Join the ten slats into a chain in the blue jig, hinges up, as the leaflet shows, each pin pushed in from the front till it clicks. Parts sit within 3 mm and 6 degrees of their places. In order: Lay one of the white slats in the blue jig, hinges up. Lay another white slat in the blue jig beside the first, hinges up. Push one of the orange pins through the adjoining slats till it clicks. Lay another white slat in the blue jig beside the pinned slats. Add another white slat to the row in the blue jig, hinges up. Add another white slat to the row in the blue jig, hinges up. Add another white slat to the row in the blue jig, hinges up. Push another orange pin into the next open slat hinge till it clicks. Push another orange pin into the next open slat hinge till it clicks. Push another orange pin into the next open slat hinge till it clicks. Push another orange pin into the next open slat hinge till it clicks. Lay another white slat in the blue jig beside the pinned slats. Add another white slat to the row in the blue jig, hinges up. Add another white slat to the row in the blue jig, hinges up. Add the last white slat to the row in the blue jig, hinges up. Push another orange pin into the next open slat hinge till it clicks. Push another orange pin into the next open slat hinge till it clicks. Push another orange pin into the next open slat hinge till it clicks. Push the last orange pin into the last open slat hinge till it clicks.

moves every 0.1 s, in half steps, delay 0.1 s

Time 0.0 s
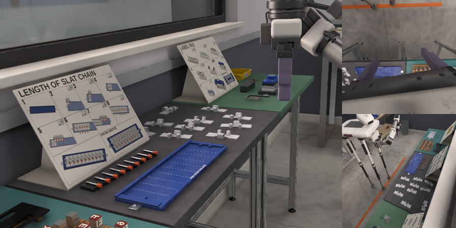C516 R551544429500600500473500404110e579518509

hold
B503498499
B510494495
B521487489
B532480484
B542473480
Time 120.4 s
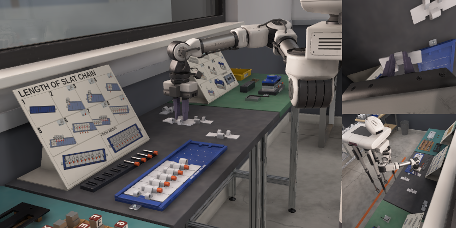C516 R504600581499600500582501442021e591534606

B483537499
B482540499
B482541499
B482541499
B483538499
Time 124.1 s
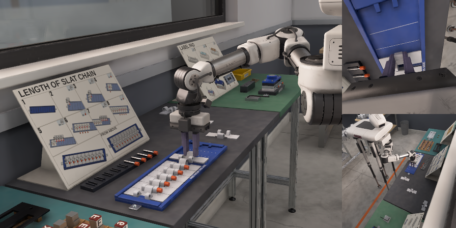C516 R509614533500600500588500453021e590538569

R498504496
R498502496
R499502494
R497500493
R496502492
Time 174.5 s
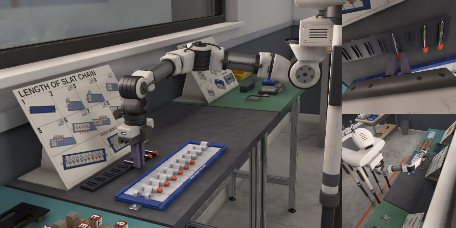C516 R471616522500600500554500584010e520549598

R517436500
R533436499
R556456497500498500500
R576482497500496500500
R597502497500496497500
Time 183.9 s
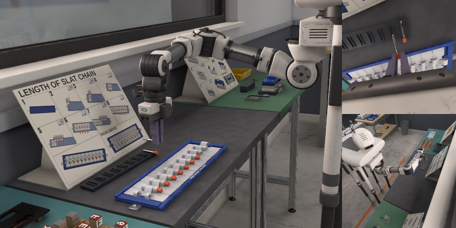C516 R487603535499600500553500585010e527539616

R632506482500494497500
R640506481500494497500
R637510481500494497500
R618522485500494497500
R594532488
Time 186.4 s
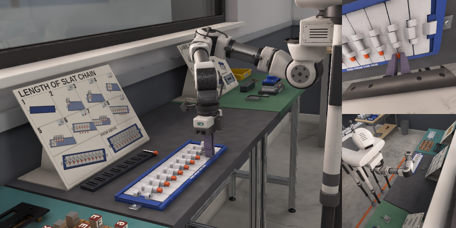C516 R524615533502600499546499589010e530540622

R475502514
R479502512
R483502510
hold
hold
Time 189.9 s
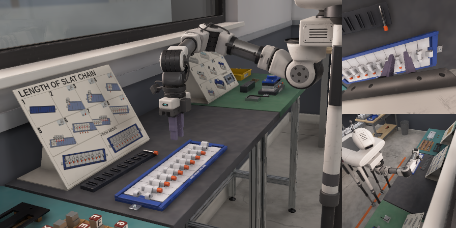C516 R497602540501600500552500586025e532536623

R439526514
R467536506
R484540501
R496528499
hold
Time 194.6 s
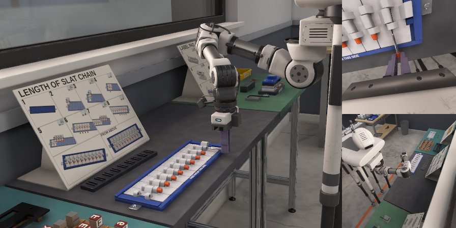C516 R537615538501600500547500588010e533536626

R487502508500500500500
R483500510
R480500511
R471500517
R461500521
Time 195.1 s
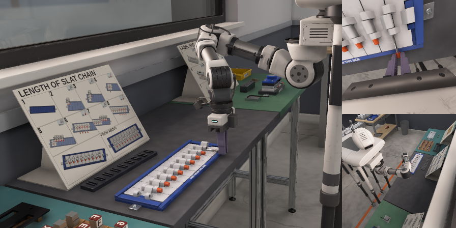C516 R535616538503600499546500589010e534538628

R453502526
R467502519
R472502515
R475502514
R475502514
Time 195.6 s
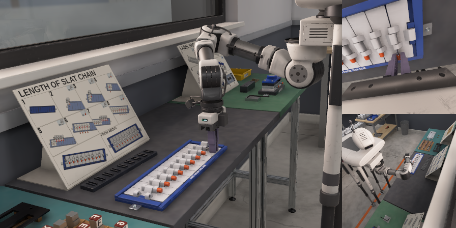C516 R528615542502600499547500589010e535538631

R479502512
R483502510
R488502506
hold
R495502504
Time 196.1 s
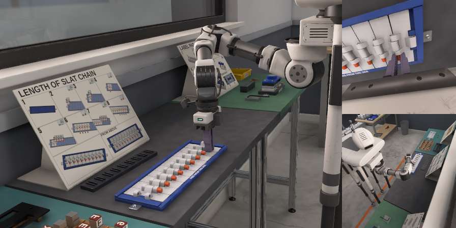C516 R525615544502600499546500589010e536538632

R498502503
R499502502
R500502503
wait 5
R500502503502500501510
hold
hold
hold
hold
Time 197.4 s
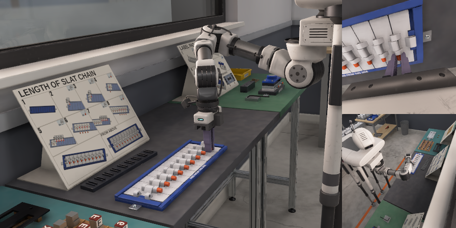C516 R525615544502600499546500589012e536538632

R500502500
R504500498
R508498496
R513496492
R517496490
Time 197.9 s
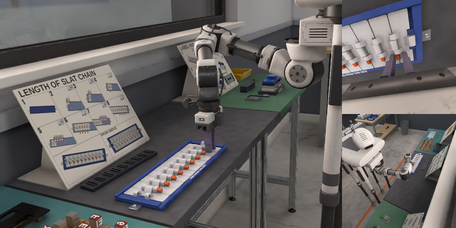C516 R526615544501600500546499589020e536538632

R517498490
R513500492
R509500494
hold
hold
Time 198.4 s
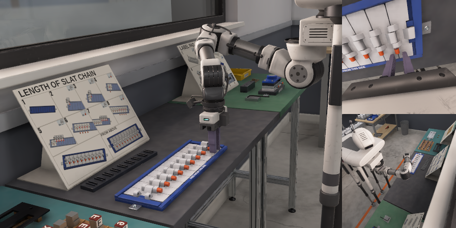C516 R529615542501600500546499589020e535537630

hold
R500500500500500500481
hold
hold
hold
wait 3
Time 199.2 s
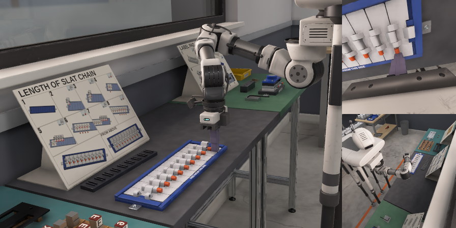C516 R529615542501600500546499589000e535537630

hold
R496500502
R492500504
R489502505
R488502506
R484502509
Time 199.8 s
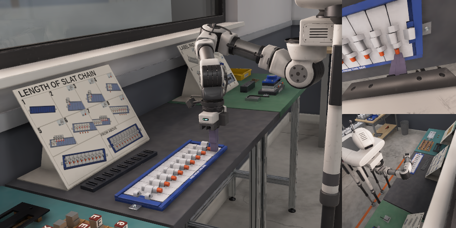C516 R528615542502600500546499589000e536537631

R484502509
R488502506
R488502506
R491502506
R495500504
R499500502
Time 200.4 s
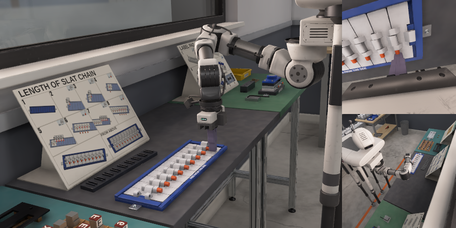C516 R528615543502600499546500589000e536537631

R503500500
hold
R503500500500500500500
R501500498
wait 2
R501474498
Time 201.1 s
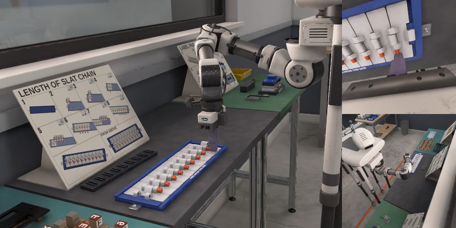C516 R528615543502600500546500589000e536537631

R504446498e510480502
R509422494e511482505
R519418491500500500540e502500501
R533424481500500500540e496498492
R548436473500500500540e490490479
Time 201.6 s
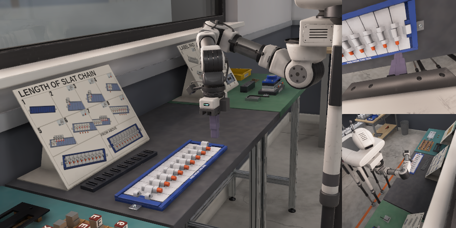C516 R530602542501600500546500589000e537534632

R567436464501500498540e481494465
R576430458501500498540e478488455
R564440464500500500538e485480458
R546458473500500500500
R524480487
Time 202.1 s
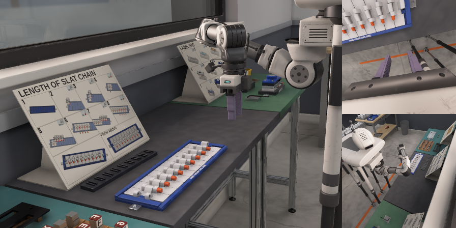C516 R545585533501600500546500589051e534531623

R509492494
hold
R500500500
hold
hold
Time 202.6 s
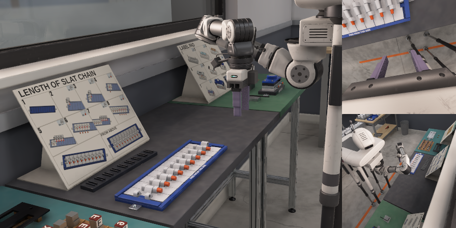C516 R548582532501600500546500589060e534529621

hold
hold
hold
hold
hold
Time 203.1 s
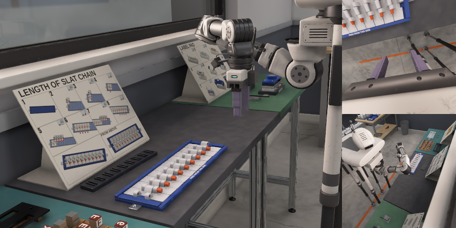C516 R548582532501600500546500589060e534529621

done
